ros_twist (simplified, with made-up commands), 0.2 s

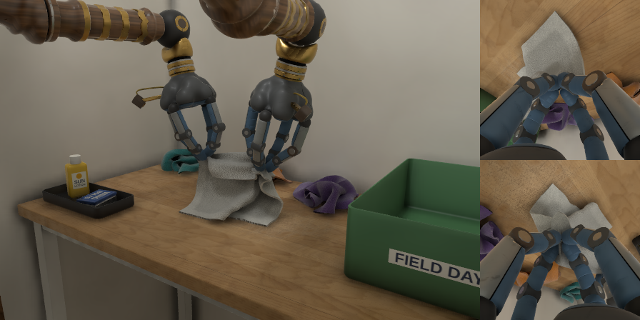R 539 -107 129, 1 26 -97, -1 97 26, 4, tips 0 -12 179, 15 2 179, 5 12 178, -15 0 179. L 539 58 129, 0 -26 -96, 0 96 -26, 4, tips 0 7 178, 5 -5 178, -1 -17 172, -18 -4 178. Base. Camera -181 -481 339, 83 50 -25, 52 -86 0

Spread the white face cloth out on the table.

right_twist: {linear: {x: 0.031, y: -0.002, z: 0.094}, angular: {x: 0.00, y: 0.00, z: 0.00}}
right_gripper: {position: 0.000}
right_thumb: {thumb_x: 0.000, thumb_y: 0.000, thumb_z: 0.000}
right_index: {index_x: 0.000, index_y: 0.000, index_z: 0.000}
right_middle: {middle_x: 0.000, middle_y: 0.000, middle_z: 0.000}
right_ring: {ring_x: 0.000, ring_y: 0.000, ring_z: 0.000}
left_twist: {linear: {x: 0.032, y: 0.003, z: 0.093}, angular: {x: 0.00, y: 0.00, z: 0.00}}
left_gripper: {position: 0.000}
left_thumb: {thumb_x: 0.000, thumb_y: 0.000, thumb_z: 0.000}
left_index: {index_x: 0.000, index_y: 0.000, index_z: 0.000}
left_middle: {middle_x: 0.000, middle_y: 0.000, middle_z: 0.000}
left_ring: {ring_x: 0.000, ring_y: 0.000, ring_z: 0.000}
cmd_vel: {linear: {x: 0.000, y: 0.000}, angular: {z: 0.00}}
